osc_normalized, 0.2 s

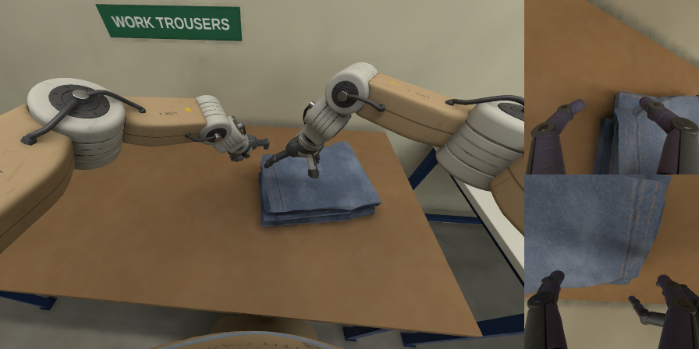R 543 -57 959, 36 19 -92, -23 97 11, 126, tips 0 -75 146, 0 74 146. L 624 67 921, 60 -18 -78, 24 -89 39, 77, tips 0 47 146, 0 -46 147. Base. Head 3 49. Camera 99 4 1414, 66 4 -75, 6 -100 0

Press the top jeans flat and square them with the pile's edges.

[-0.012, 0.156, -0.076, 0.025, -0.006, -0.055, -1.00, 0.000, 0.000, 0.000, 0.000, 0.000, 0.000, 0.061, -0.041, -0.091, 0.016, -0.017, -0.064, 0.19, 0.000, -0.037, -0.002, 0.000, 0.082, -0.009, 0.000, 0.000, 0.000, 0.000, 0.000]
